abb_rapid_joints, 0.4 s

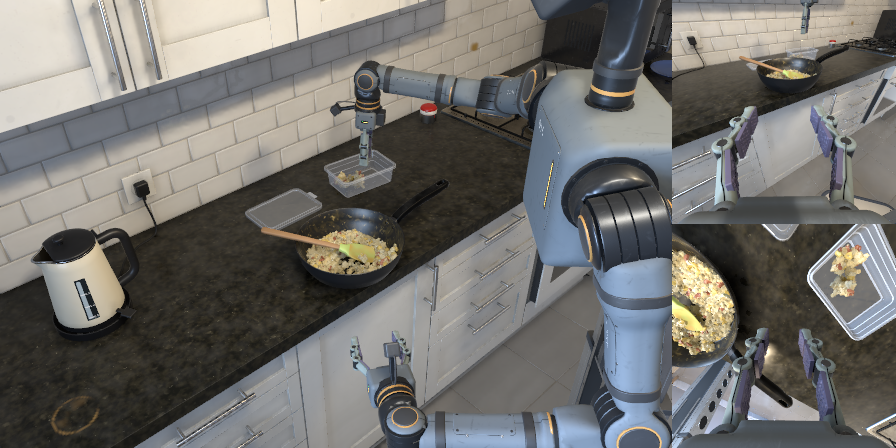R joints 12 63 75 61 -91 -6, 448 -586 188, 5 -1 -100, -13 -99 0, 38. L joints -15 15 99 97 -73 -94, 396 66 150, 24 -96 -16, -97 -24 0, 67. Torso joints 923. Camera 367 845 999, 10 -80 -59, -100 -9 -4
T_ROB_R: MoveAbsJ [11.8,62.7,74.5,61.0,-91.3,-6.0], vmax, fine, tool0;
T_ROB_R: g_MoveTo 38.2;
T_ROB_L: MoveAbsJ [-15.5,14.6,99.4,96.8,-72.7,-94.2], vmax, fine, tool0;
T_ROB_L: g_MoveTo 66.5;
Set_torso [922.9];

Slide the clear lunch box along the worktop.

T_ROB_R: MoveAbsJ [27.0,55.7,64.1,43.2,-86.8,12.1], vmax, fine, tool0;
T_ROB_L: MoveAbsJ [-15.5,14.7,99.4,96.9,-72.7,-94.2], vmax, fine, tool0;
